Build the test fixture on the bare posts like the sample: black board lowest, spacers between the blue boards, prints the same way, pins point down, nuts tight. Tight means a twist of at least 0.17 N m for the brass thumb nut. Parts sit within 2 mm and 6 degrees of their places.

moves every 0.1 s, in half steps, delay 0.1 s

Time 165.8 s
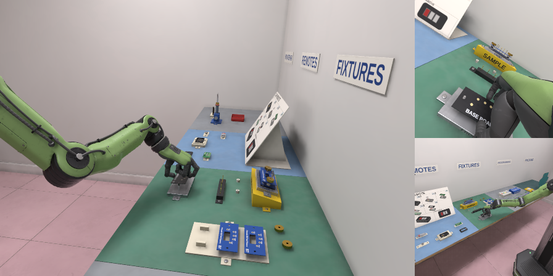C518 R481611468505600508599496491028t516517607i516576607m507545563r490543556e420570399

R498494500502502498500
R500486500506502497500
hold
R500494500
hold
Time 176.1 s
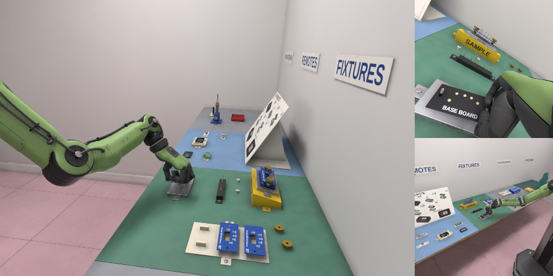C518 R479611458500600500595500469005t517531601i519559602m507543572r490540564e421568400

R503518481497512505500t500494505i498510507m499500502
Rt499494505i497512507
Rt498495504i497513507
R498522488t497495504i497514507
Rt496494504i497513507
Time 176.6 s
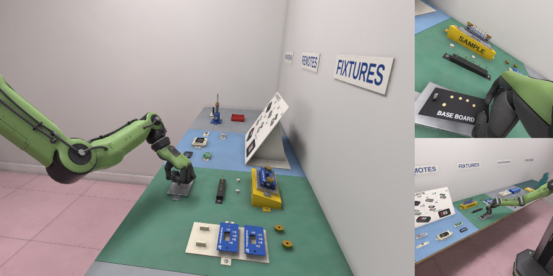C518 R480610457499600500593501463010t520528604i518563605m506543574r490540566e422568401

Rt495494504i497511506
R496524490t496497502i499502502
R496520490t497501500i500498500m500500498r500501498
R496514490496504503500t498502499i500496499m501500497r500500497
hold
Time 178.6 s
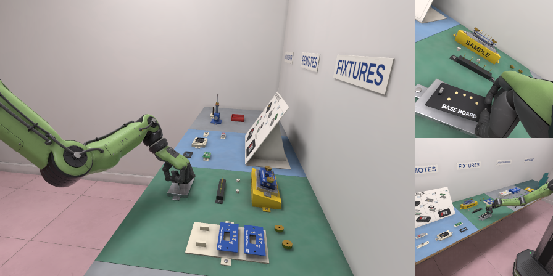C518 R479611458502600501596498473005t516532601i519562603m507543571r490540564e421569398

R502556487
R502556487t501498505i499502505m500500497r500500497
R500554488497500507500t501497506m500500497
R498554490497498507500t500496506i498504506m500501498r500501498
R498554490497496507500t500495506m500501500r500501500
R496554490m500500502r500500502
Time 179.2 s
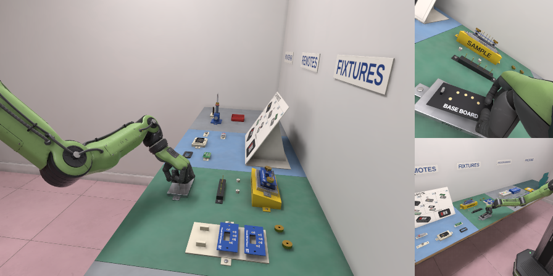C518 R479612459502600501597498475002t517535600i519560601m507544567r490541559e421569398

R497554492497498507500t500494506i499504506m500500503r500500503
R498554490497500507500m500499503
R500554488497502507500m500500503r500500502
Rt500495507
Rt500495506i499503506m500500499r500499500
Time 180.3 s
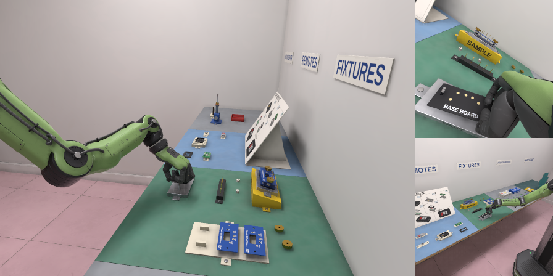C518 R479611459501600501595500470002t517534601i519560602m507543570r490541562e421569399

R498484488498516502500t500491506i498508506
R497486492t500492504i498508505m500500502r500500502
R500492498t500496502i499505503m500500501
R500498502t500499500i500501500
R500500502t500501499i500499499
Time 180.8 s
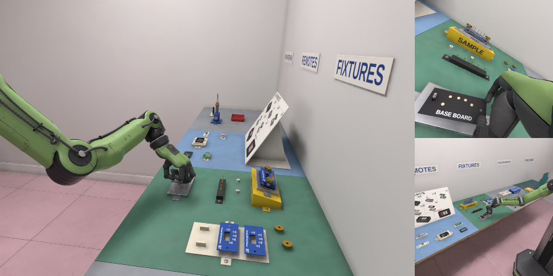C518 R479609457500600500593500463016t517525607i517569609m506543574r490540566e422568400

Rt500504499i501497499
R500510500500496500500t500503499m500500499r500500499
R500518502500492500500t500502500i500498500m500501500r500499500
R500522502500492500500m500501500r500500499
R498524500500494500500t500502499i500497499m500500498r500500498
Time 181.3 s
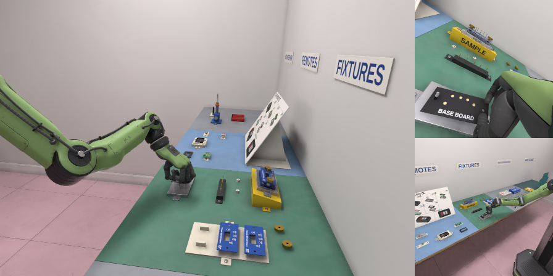C518 R479610458500600500594500467011t517529605i518566607m506544574r490540566e422568399

R499528496498494502500t500503500i500496500m500500497r500500497
R499530496498494502500i500497500m500500497r500500497
R499534494498496502500i500498501m500500497r500500497
R499538494498496502500m500500497r500500497
R501542492498496502500t500500502i499501503m500500497r500500497
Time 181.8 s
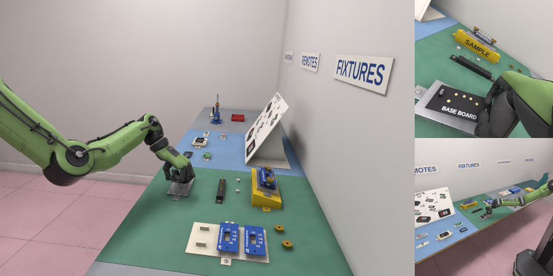C518 R479611459501600501596499471006t518532603i518562604m506544570r490540562e421568399

R501546492t500498503m500500497r500501498
R502546487i499503504m500500499
Rm500500501r500501501
R502546487t500496504i499504505m500500503r500500502
R500546490497498505500m500500503r500500503
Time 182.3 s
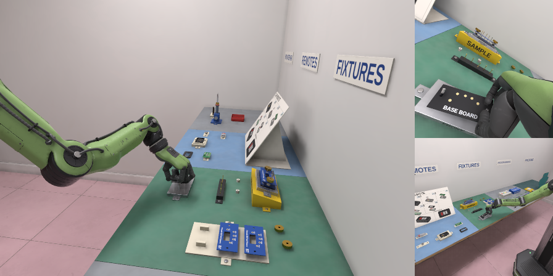C518 R479611459502600502596499473004t517533602i519561602m506544568r490541560e421569398

Rm500500503r500499503
R499546492497498505500t500498505i499503505
R499546492497498505500t501499504i499502504m500500499r500500499
Rm500500498
R500544488497502505500m500500497r500501498
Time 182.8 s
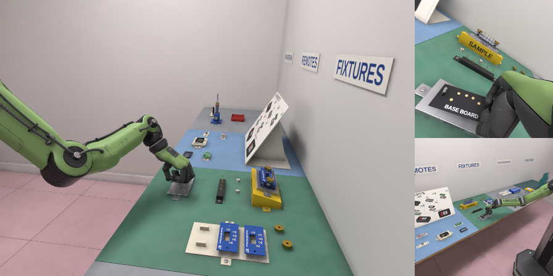C518 R479611459502600502597498476004t516534601i519561602m506544569r490541562e421569398

R502544486t501497505i499502505
Rt501496505i499503505
Rm500500501r500500501
Rt501496505m500500502
Rt501496505m500500503r500499502
R500542488497504505500
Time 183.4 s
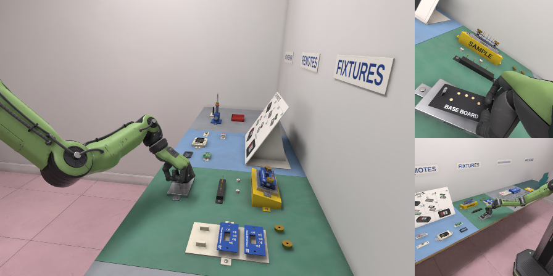C518 R479611459502600502597498475004t516533601i519561602m506543569r490541562e421569398

R500524488497510505500t501495505i499504505m500500502r500499502
R500504488497516505500t501494505i499505505m500500502r500500503
R500488488497518505500t501493505i498507505m500500502r500500503
R498476490498516502500m500500502
R497478494500510500500t499495502i498506503m500500502
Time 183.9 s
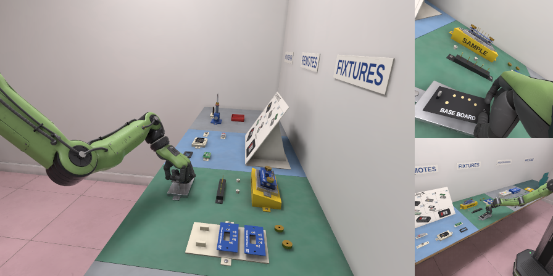C518 R479609458499600500593500464012t517527606i517567607m506543572r490540566e422568400

Rt500498500i500501500m500500502
hold
Rt500501500
Rt500501500
R500500500
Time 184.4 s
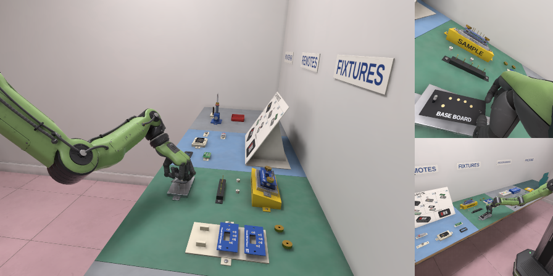C518 R479607457500600500593500463014t517526607i517568607m506543574r490540566e422568400

R500508500i500499500
R502520500500496500500t500503499i500497499m500500498r500500499
R500526498500492500500t500501500i500499500m500501500r500500501
R500524498500492500500t500503499i500497499m500500499r500500499
R500522498500494500500t500499500i500500501m500500501r500500501
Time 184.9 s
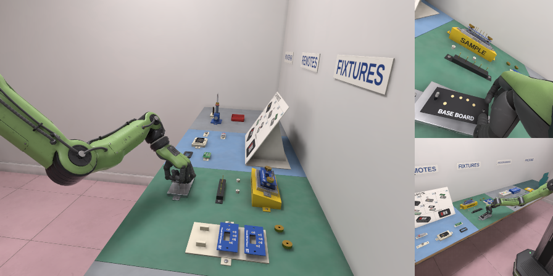C518 R479610458500600500594500467011t517528605i518566606m506544573r490540566e422568399

R500526498500496500500t500501500i500498501m500500499r500500499
R499530496498496502500t500503500i500498501m500500497r500500497
R499534494498496502500i500498501
R499538494498496502500t500502501m500500497r500500497
R499542492498496502500m500500497r500500497
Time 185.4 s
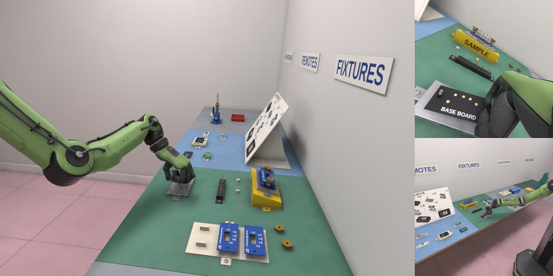C518 R479611458502600501596499471006t517532603i518562604m506543570r490540563e421569398

R500546490m500500497
R504546487t500498504i499501504m500500497r500500497
R502546489497500505500t500497504i499502504r500501498
Rm500501500r500501500
R499546492497498505500t499496505i499503505m500500502r500501502
R499546492497496505500m500500503r500500503
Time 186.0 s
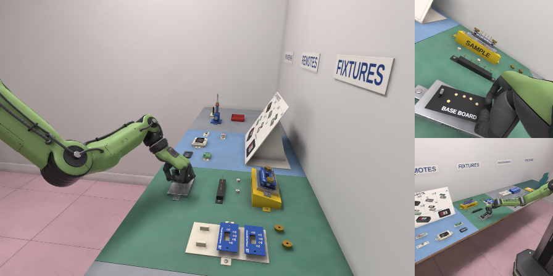C518 R479611458502600502596498472004t518533601i519561602m506544567r490541559e421569398

R497546494m500500503r500499503
R497546492495498507500t500495505i499504505m500500503
R498546490r500500502
R500544488497502505500i499503505m500500502r500500501
R502544486t500496505i499502505m499500500
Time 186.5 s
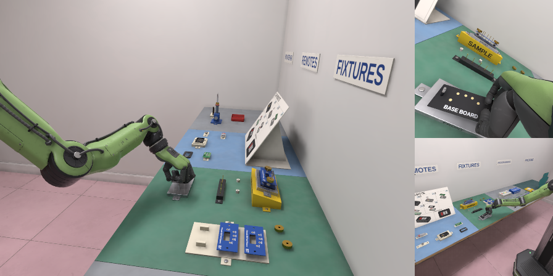C518 R479611459502600501597499475003t517534600i519561602m506544571r490541563e421569398

Rt500498505i499501505m500500498r500500498
Rm500500497r500500497
R500544488m500500497
Rt500496505i499502505m500500497r500501498
R500534488497506505500m500500499
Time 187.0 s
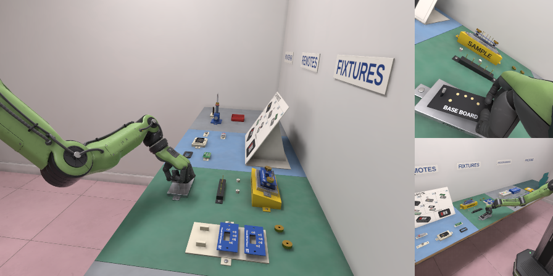C518 R479611459502600502597498474002t517535601i519561602m506544568r490541561e421569398

R500514486497514505500t500495505i499504505m500500502r500500502
R500496486497518505500t500494504i498506505m500500506r500499505
R498482488498518502500t500492504i498507504m500500506r500499505
R497478492500514502500t499492503i498508503r500499504
R498482498i499504501m500500502r500500502
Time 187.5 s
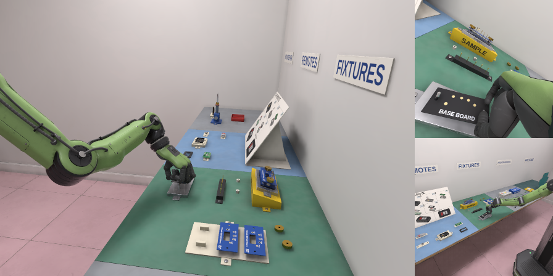C518 R479610458500600500594500465010t518529605i518565607m506543572r490540564e422568399

Rt500499501i500501501
Rt500501500i500499500
hold
hold
hold
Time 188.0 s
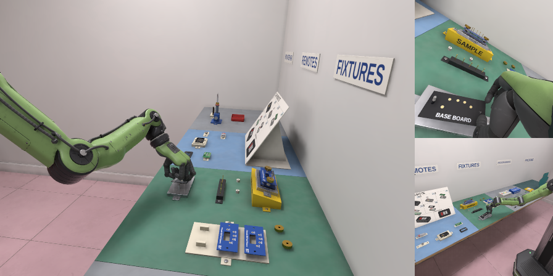C518 R479607457500600500592500462014t517526606i517568608m506543574r490540566e422567400

R498502498500500500500
hold
R500500498
hold
hold
R500500502498498500500t499495500i499504500
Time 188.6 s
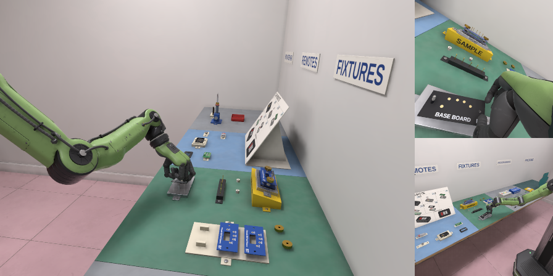C518 R479608457500600500592500462014t517526606i517568608m506543574r490540566e422568400

R500502502498496500500t498490501i499510500
R500502502498496500500t498490501
hold
R498500502498498502500t500498500
R498500502498496502500
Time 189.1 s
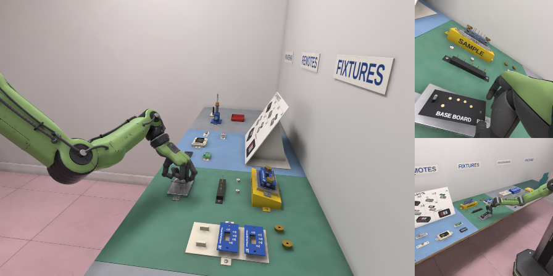C518 R479608457500600499593500464029t515516607i516577608m506543574r490540566e422567400

R500500502498496502500
R500502500498496500500
R500502502498496500500
R500500502498496502500
R500500502
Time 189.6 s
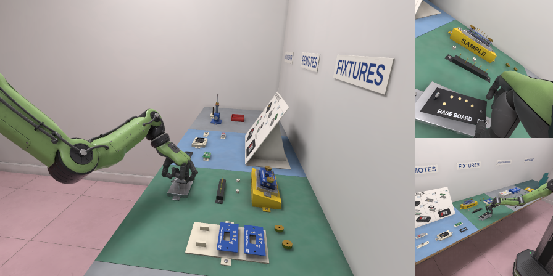C518 R479608458498600497595501468029t516516607i516578608m506543574r490540566e422567401

R498500502498498502500
R498500502498496500500
R500500502498496500500
R500500500498496500500
R500500502498496502500
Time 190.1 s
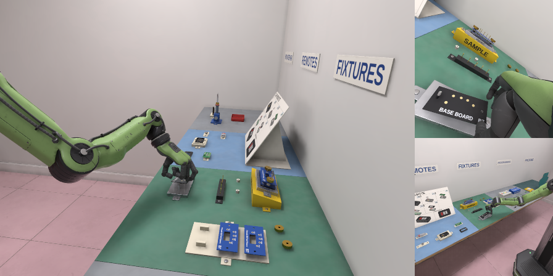C518 R479608458497600495595501470029t516516607i516578608m506543574r490540566e422567401

R500500502498496502500
R500500502
R500500502498496500500
hold
R500502502498496502500
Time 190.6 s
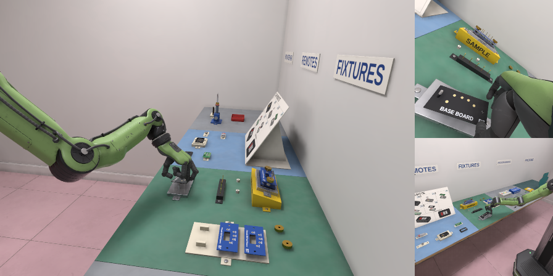C518 R479608459496600494596502473029t516516607i516578608m506543574r490540566e422567402

R498502502
R498500502498496502500
R500500502498496500500
R500500502498496500500
R500500502498496500500
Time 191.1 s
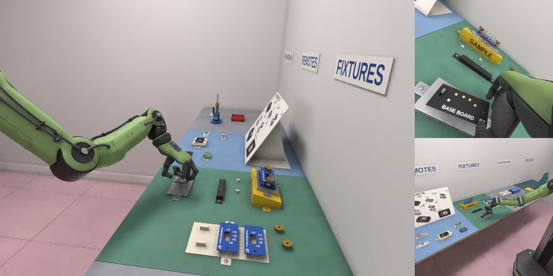C518 R479608459496600492597502476029t516516607i516578608m506543574r490540566e422567403

hold
R500500502498498502500
R500502502498496502500
R498500502498496502500
R498500500498496500500
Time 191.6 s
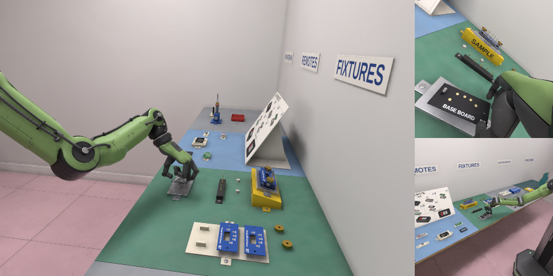C518 R479608459495599490598503479029t516516607i516578608m506543574r490540566e422567403

R500500502498496500500
hold
R500500502498498502500
R498500502498496502500
hold
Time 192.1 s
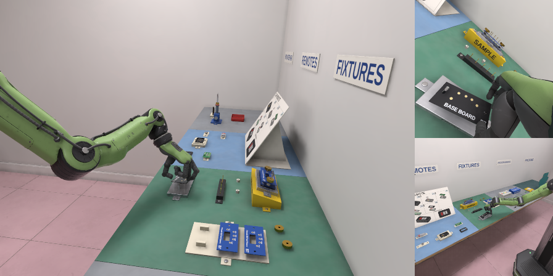C518 R479608460494599488598504482029t516516607i516578608m506543574r490540566e422567404

R500500502498496500500
R500502500
R500506502498498500500
R500508500500498500500
R500506502
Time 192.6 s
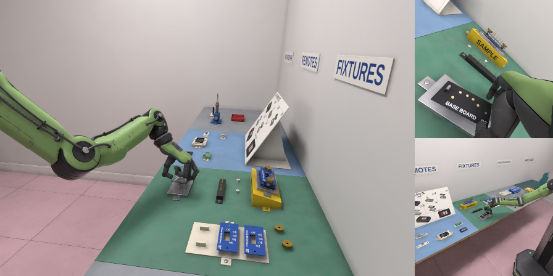C518 R479609460493599487599504484029t516516607i516578608m506543574r490540566e422567404

hold
hold
hold
R498502500
R498504500
hold
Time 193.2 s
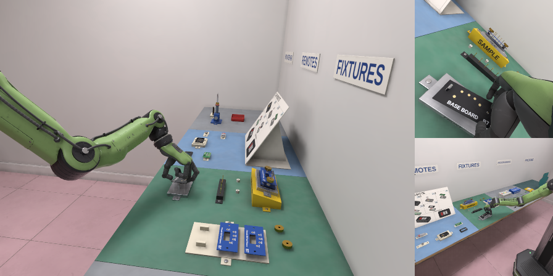C518 R479610460494599488599505485029t516516607i516578608m506543574r490540566e422567404

R500502500
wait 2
Rt500502499i500496500
Rt501504499i501495500
Rt501505500
R500500500t500503500i500498499r500500499
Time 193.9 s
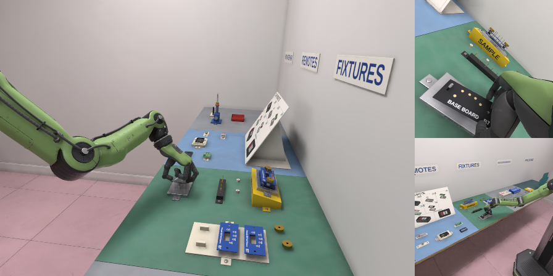C518 R479611460493599488599505485027t516517607i516576608m506543574r490540566e422568404

Rt500506499i500495498m500500497r500500497
Rt501507498i501493497
R500500500500500500500m500500497r500500497
Rt501508498m500500497r500500497
Rm500500497
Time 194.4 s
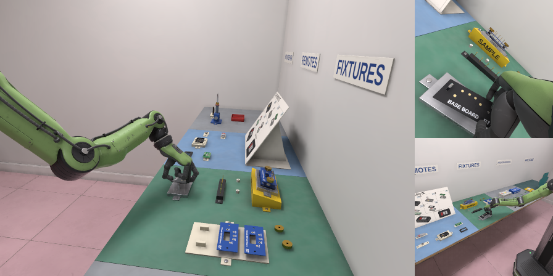C518 R479611460494599488599505485027t516518607i516577608m506543571r490540563e422568404

Rm500500497r500500497
hold
Rm500500497r500501497
R500500500502500498500
R500500498503500495500
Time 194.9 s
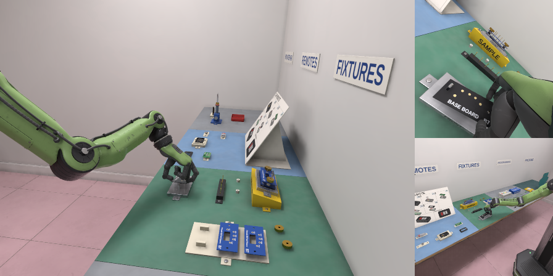C518 R479611460494599488599504485027t516518607i516577608m506543566r490541558e422568404

R500498498507498493500m500500497r500501498
R500498498506498491500
R499498496508498490500
R497498496510498490500m500501499r500501499
R497498496510498490500
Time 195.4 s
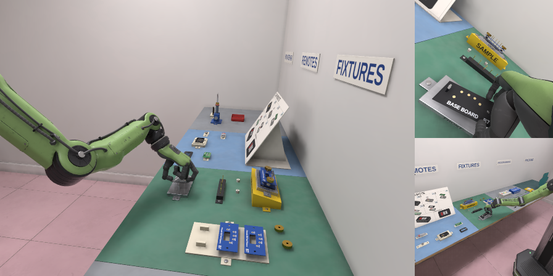C518 R479610460502600495599498487027t517518607i517577608m506544563r490542556e421569398

R497498496510498490500
R499498496510498490500
R499498496513500492500
R499498496511500492500
R499498496509500494500
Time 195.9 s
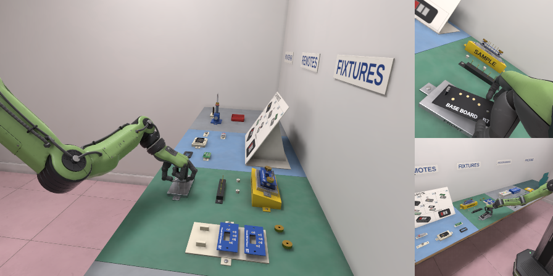C518 R479610460509599505599491488028t517518607i517577608m506544563r490543556e421569391

hold
hold
R500500500
hold
hold
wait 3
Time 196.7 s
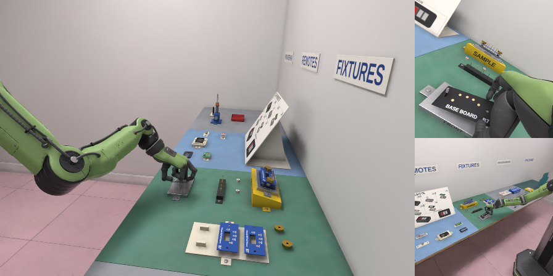C518 R480610460510599507599491488028t517518607i517577608m506545563r490543556e421569390

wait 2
Rt499507498m500501500
Rt499503499i500497499
Rt500499500i500501500m500499500
Rt500498500i500502500m500499500
hold
Ri500501500m500500503r500499503
Rt499499500m500499506r500499505
Ri499500500m500498507r500499505
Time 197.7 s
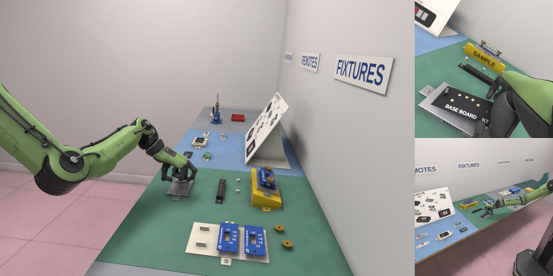C518 R480610460510599507599490487030t517516607i517579608m506544566r490542558e421569390

Rt499500500m500499507r500499506
Rm500501505r500499505
Rm500501504r500499504
hold
hold
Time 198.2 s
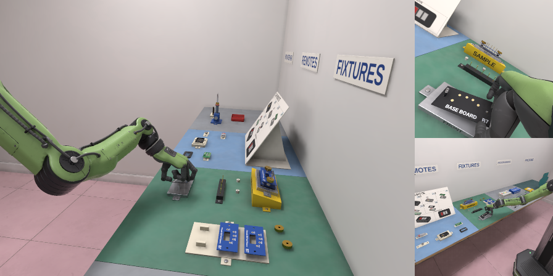C518 R480610460510599507599490487030t516516607i516579608m506543574r490541565e421569390

R498500502
R499500504
Rr500500501
R500500502500500500500
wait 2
R505484495496506501500
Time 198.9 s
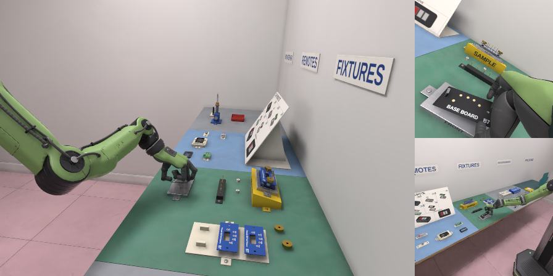C518 R480610460510599507599491488030t516516607i516579608m506543574r490541566e421569390

R514470489492514501500
R533470480485518505500
R546484474477516510500
R554490470476516514500
R553492468478514516500
